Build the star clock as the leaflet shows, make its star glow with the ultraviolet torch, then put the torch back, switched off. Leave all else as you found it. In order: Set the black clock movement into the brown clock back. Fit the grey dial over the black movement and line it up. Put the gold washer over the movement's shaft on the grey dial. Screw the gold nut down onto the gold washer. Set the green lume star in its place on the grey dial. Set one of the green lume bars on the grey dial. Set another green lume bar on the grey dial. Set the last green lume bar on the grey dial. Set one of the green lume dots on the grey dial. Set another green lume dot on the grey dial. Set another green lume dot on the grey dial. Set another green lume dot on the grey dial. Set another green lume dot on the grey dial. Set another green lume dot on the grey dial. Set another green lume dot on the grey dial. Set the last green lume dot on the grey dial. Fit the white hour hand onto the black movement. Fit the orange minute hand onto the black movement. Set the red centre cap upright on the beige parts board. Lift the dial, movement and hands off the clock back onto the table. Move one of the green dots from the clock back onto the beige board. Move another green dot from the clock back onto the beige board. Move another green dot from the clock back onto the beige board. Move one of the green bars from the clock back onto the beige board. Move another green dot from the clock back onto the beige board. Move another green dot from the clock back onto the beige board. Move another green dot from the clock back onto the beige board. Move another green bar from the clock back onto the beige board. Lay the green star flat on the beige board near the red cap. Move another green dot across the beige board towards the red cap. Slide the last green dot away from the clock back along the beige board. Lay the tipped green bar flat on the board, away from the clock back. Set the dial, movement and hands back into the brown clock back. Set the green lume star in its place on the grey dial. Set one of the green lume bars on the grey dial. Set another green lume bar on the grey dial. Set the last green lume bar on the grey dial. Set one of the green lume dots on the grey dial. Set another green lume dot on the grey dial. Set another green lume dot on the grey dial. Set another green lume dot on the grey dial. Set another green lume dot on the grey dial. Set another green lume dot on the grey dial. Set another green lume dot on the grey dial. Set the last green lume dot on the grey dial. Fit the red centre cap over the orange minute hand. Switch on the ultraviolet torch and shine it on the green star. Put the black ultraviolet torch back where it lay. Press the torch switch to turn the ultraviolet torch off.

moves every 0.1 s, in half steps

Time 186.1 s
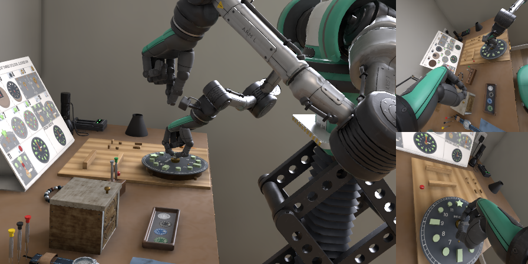C514 R495595536495600492427502569002t517533607i519556609m506545563r490543556l478541551e557559596 L492536446500600500559500419000t514459623i518448626m506456568r490458560l479460554e565532390

R501508498
R500512500
R502514501
R502518501
R500520500
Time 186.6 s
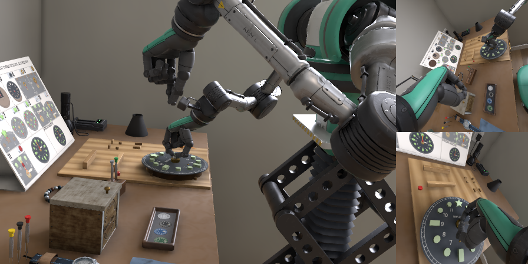C514 R495596536494599492429501570002t517534607i519557609m506545563r490543556l478541551e558559595 L493536446500600500559500419000t514459623i518448626m506456568r490458560l479460554e565532390

R500522500t503518488i504481486l501500499
hold
hold
R500514500
R500506500
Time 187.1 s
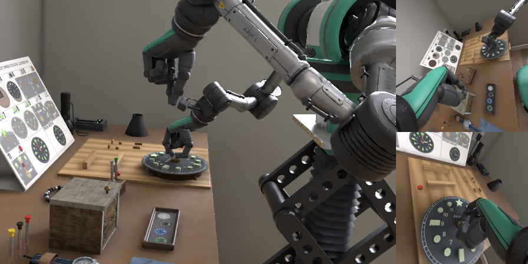C514 R495596536494600492429501570002t517534606i519557608m506545563r490543556l478541551e558559595 L493536446500600500559500419000t514459623i518448626m506456568r490458560l479460554e565532390

R500502500
R500500500
R500496500
hold
R500496500
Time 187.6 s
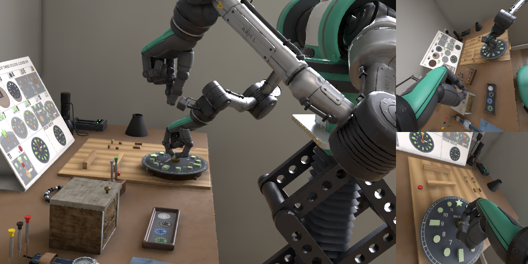C514 R495596536495600492429502570002t517534607i519557609m506545563r490543556l478541551e558559595 L492536446500600500559500419000t514459623i518448626m506456568r490458560l479460554e565532390

hold
hold
hold
Rt501510495i502490494
R500500500t500500499i500499500
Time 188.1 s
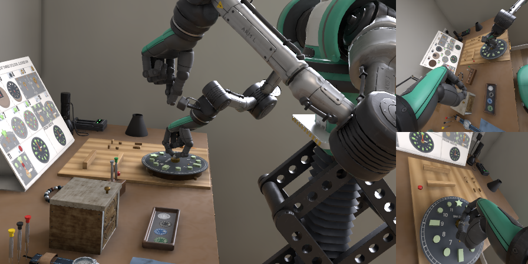C514 R495595536495600492429502570002t517534607i519556609m506545563r490543556l478541551e558559595 L492536446500600500559500419000t514459623i518448626m506456568r490458560l479460554e565532390

R500498500t500499500i500501500
R501494498t500498500i499502500
R501486498t500497500i500503500e492494502
R501480506t500494500i499508500m500499504r500500503l500500503
R502470527501498498500i499508499m500498507r500499504l500499503
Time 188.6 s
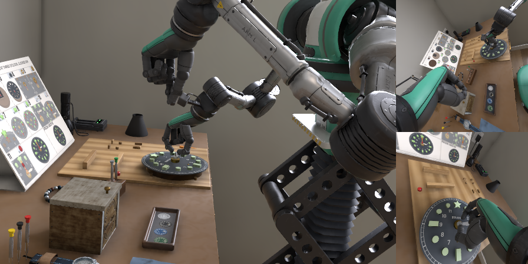C514 R495592536495600492429502570009t517529607i518562609m506544565r490542557l478541552e557558595 L492536446500600500559500419000t514459623i518448626m506456568r490458560l479460554e565532390

R503466551501496498500t500498500m500498508r500498507l501498506
R506478581504492498500m500500506l500499504
R508496601504490498500m500501505r500500504l500500503
R507510610504490498500r500500502l500500502e549430596
R507518610504488498500r500500502e548416593
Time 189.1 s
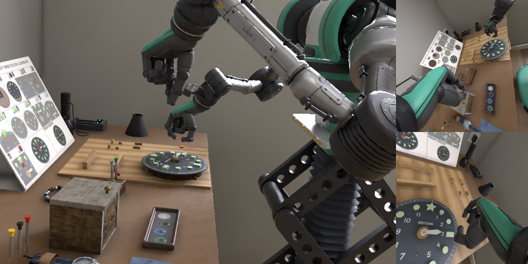C514 R497590560497600495424501565012t517528607i518566608m506543574r490541564l478540558e565547614 L492536446500600500559500419000t514459623i518448626m506456568r490458560l479460554e565532390

R505524609506488499500e547408583
R507528607506488499500r500500502l501500501e541400570
R507534603504490498500
R508540597504490498500l500500501
R507542572504492498500
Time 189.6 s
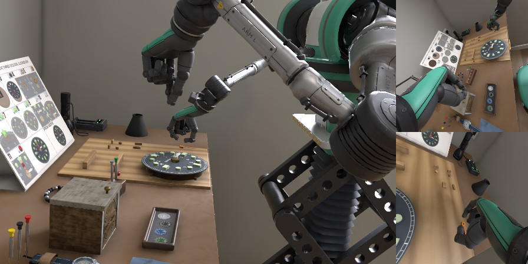C514 R498599587500600499417500556012t517528607i518566608m506544574r490541566l479540559e574523631 L492536446500600500559500419000t514459623i518448626m506456568r490458560l479460554e565532390

R503534544503494499500
R500520519
R500506507
hold
hold
